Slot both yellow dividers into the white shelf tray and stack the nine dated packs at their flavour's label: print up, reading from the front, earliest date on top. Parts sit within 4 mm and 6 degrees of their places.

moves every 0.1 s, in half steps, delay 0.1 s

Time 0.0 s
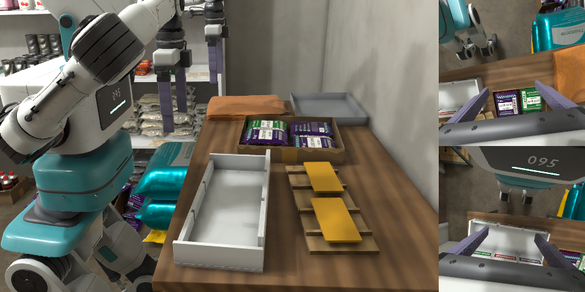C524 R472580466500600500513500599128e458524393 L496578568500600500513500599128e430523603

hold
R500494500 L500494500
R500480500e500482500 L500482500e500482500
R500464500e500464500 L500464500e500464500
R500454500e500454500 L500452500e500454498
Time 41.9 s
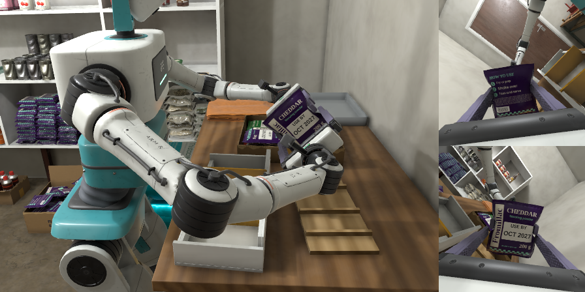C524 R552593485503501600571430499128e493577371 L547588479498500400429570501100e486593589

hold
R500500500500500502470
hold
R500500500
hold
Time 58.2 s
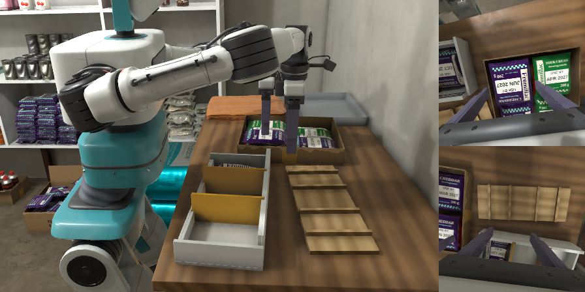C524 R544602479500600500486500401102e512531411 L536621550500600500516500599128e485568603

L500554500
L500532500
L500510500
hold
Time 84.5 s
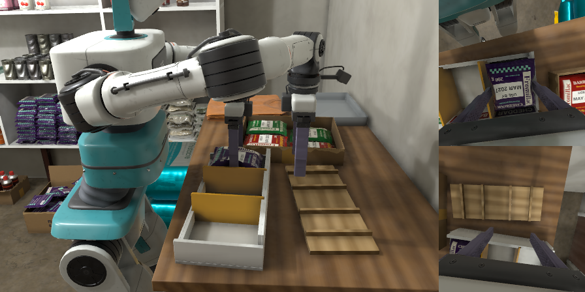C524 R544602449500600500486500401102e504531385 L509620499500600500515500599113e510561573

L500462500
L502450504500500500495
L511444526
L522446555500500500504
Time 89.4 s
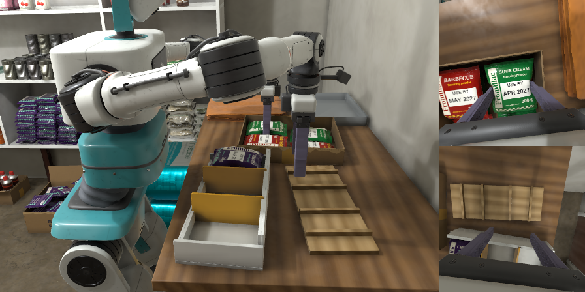C524 R544602449500600500486500401102e504531385 L542633585500600500516500599098e472561612

L500424500
L502406492500504500500e504472500
L509412464500516500500
L518432431500530500500
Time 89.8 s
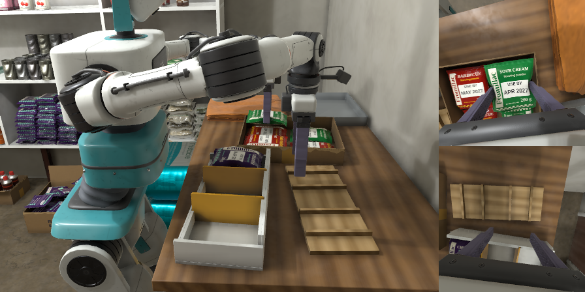C524 R544602449500600500486500401102e504531385 L542616583500600500518500598097e474556611

L527460403500542500500
L532480387500550500500
L532494379500554500500e580498443
L532500377500556500500e576496436
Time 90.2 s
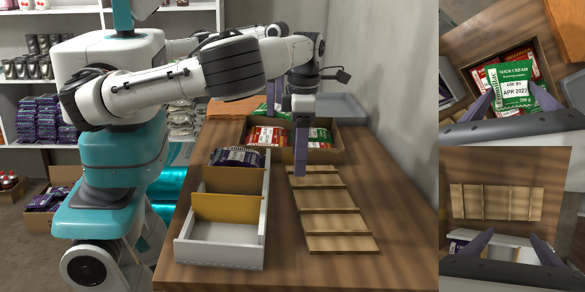C524 R544602449500600500486500401102e504531385 L548609562500600500549500587097e489556601

L532500379500556500500e570498432
L534500379498554500500
L534502379498554500500
L534502377498554500500
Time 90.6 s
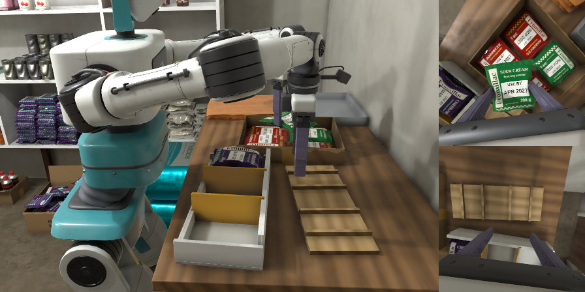C524 R544602449500600500486500401102e504531385 L555609535499600500581500559097e505556584

L532502377498554498500
L532500379500554498500
L530500385500550498500e535488397
L527502393498546498500e525484405
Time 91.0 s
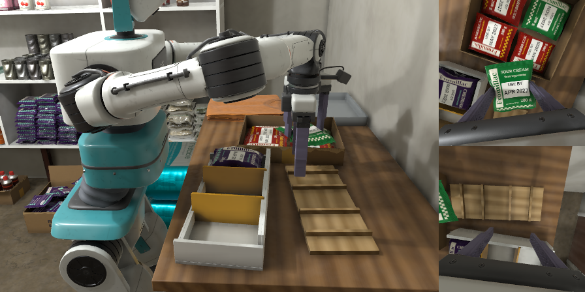C524 R544602449500600500486500401102e504531385 L563610509499600501598501522097e515555561

R500500500 L523500419498536498500
L516500446500526498500
L509498474
L502498492498504498500
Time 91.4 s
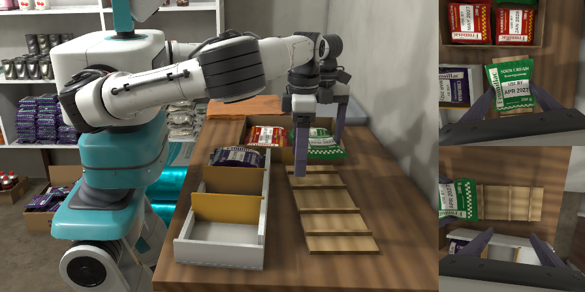C524 R544602449500600500486500401102e504531385 L567610493499600501600501497097e518553548

hold
hold
L500500500500498500500
L500502500
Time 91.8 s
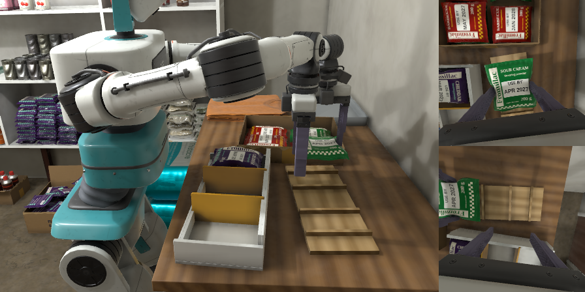C524 R544602449500600500486500401102e504531385 L567610492500600500600500497097e517553548

L498522500
L498546498
L498572500
L500584500
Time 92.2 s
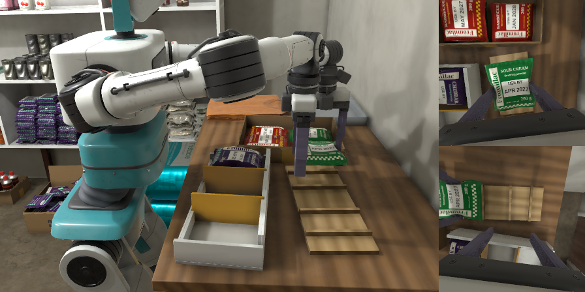C524 R544602449500600500486500401102e504531385 L567617492500600500600500497097e517558549

L498574500
L500554500500500500527
L500528500
L500510500
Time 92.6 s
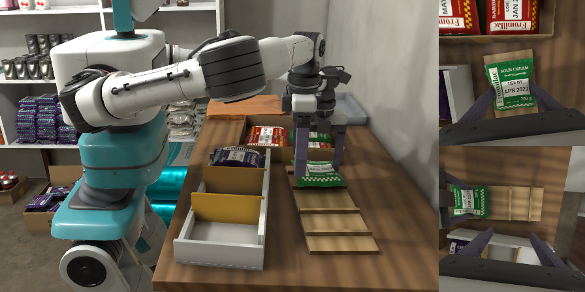C524 R544602449500600500486500401102e504531385 L567632492500600500600500497097e517565548

hold
hold
hold
hold
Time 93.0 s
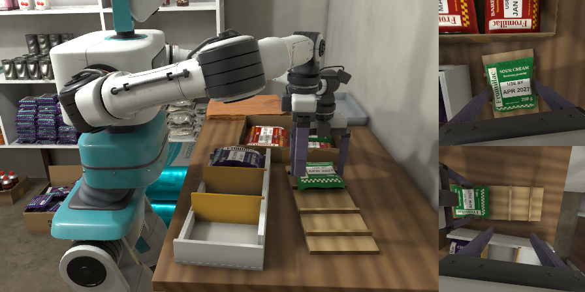C524 R544602449500600500486500401102e504531385 L567632492500600500600500497124e517565548

hold
L500474500
L500444500
L502416506500506500500e504454506
L503404516500516500500e504444510
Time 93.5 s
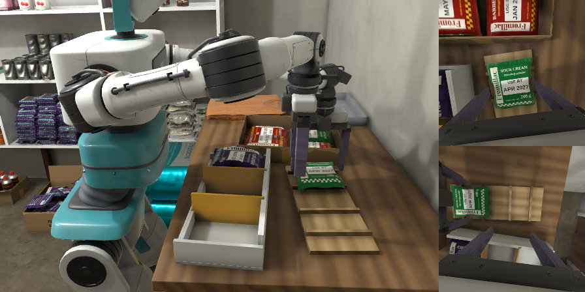C524 R544602449500600500486500401102e504531385 L566624492500600500600500497124e517559549

L509420542500540500500
L514448568500564500500
L517474585500578500500
L517490589500584500500
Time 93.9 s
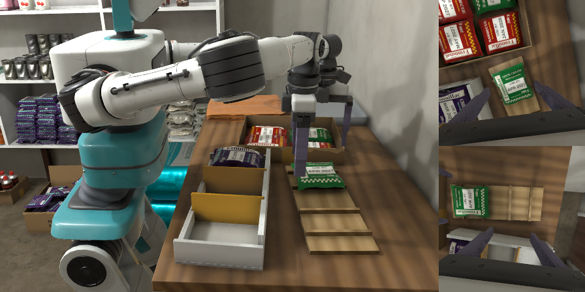C524 R544602449500600500486500401102e504531385 L569609503500600500592500462124e516553558

L517498589500588500500
L519500591500588500500
L519504591500586500500e484494548
L519508591500586500500
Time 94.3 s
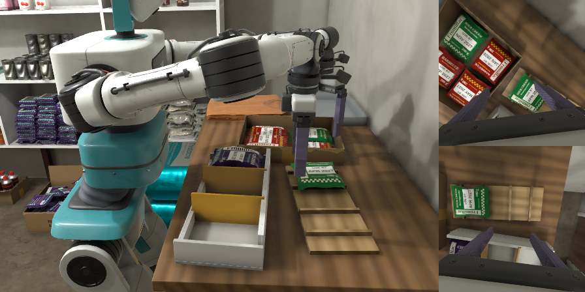C524 R544602449500600500486500401102e504531385 L573608523500600500550500414124e513552569

L517522587500584500500
L515536581500578500500
L512546556500554498500
L507546528502530498500
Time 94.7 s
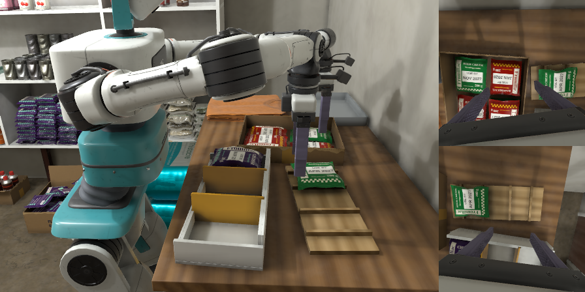C524 R544602449500600500486500401102e504530385 L576614541500600499494499400124e509555576

L502528510502512500500
L500508502
hold
L500500500
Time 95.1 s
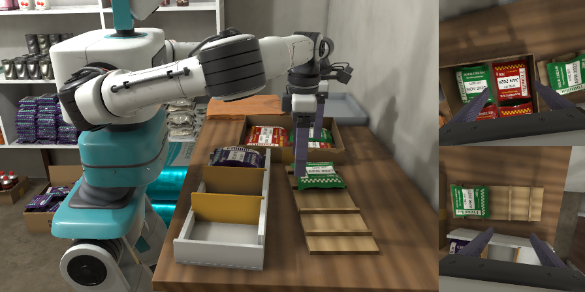C524 R544602449500600500486500401102e504530385 L576619543500600500485500401124e509557576

L500504500
L500520500500502500500
L498542500
L498560500
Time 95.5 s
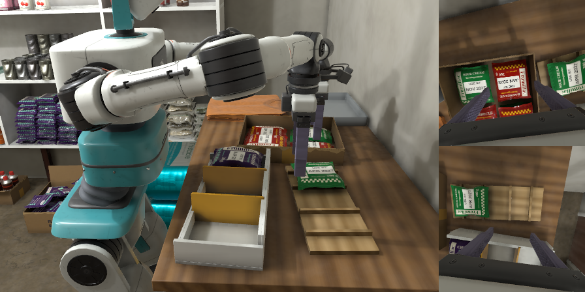C524 R544602449500600500486500401102e504530385 L576622543500600500484500401124e509559576

L500566500
L500558500e496522500
L500542500e498512500
L500520500
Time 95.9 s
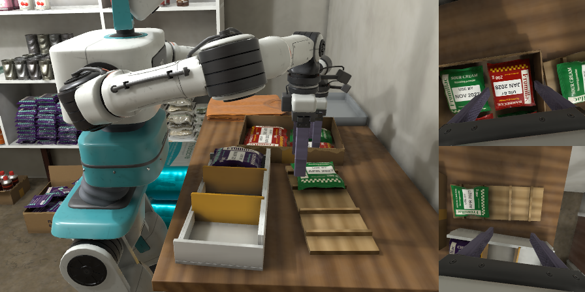C524 R544602449500600500486500401102e504531385 L576635543499600500484500401124e509564576

hold
L500502500500502500497
L500502500500502500490
L500500500500500500490
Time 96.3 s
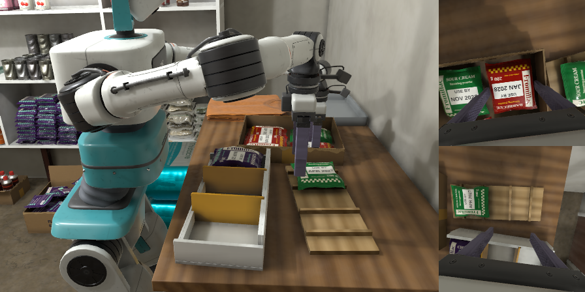C524 R544602449500600500486500401102e504531385 L576637543500600500484500401124e509564576

L500500500500500500490
L500500500500500500490
L500500500500500500490
L500500500500500500490
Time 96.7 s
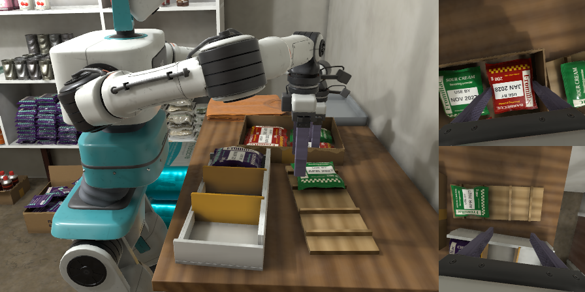C524 R544602449500600500486500401102e504531385 L576637543500600500484500401112e509564576

L500500500500500500490
hold
L500500500500500500497
L500498502
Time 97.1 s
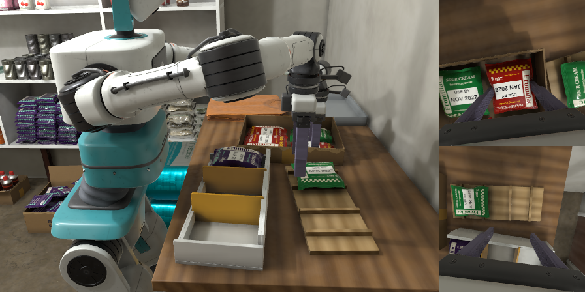C524 R544602449500600500486500401102e504531385 L576637543500600500484500401103e509564576

L502496508
L502494510
L502496510500500500505
L502494506
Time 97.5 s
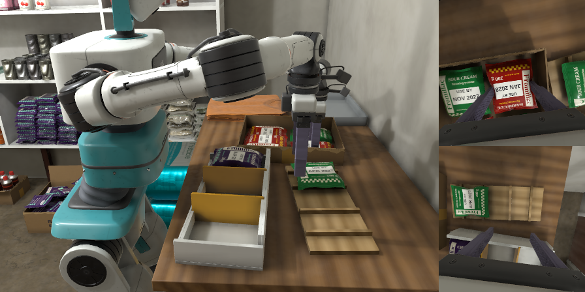C524 R544602449500600500486500401102e504531385 L576636545500600499483499401103e508564576

L500490502502500500523
L500492500
L500496500
hold
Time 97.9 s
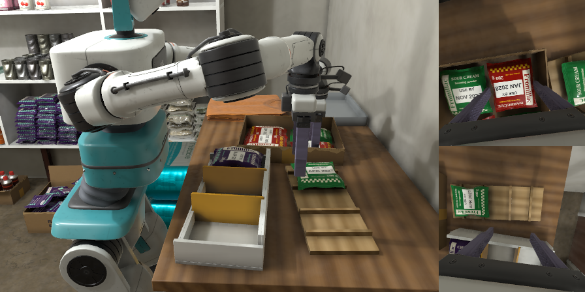C524 R544602449500600500486500401102e504531385 L577635545500600500484500401126e508563576

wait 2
L500508498
L500516496
L498522496
L498520498
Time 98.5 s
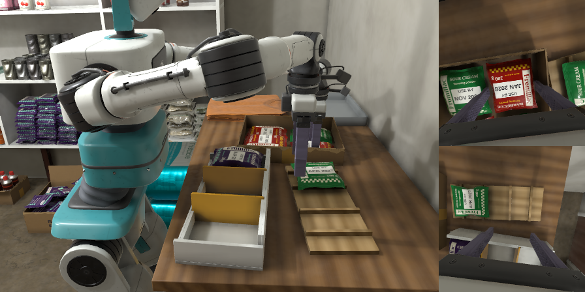C524 R544602449500600500486500401102e504531385 L577637545500600500484500401126e509565576

L500514498498500500500
L500508498
hold
L498504498498500500469
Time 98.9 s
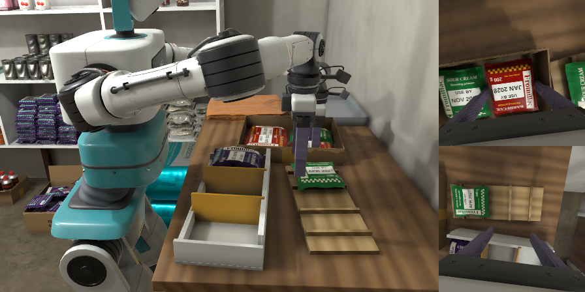C524 R544602449500600500486500401102e504531385 L577639545500600500484500401126e508565576

hold
hold
hold
hold
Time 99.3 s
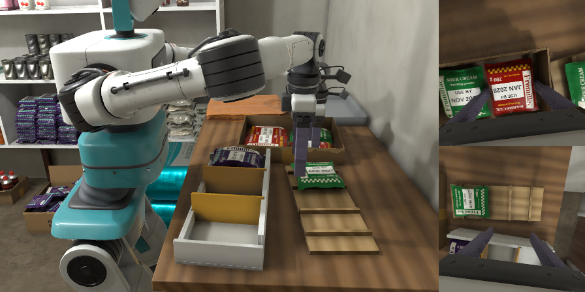C524 R544602449500600500486500401102e504531385 L577639545500600500484500401119e508565576

hold
hold
hold
hold
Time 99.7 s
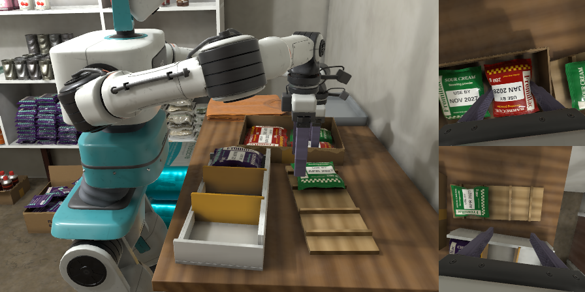C524 R544602449500600500486500401102e504531385 L576639544500600499484499401098e508566576

hold
hold
hold
L502476500
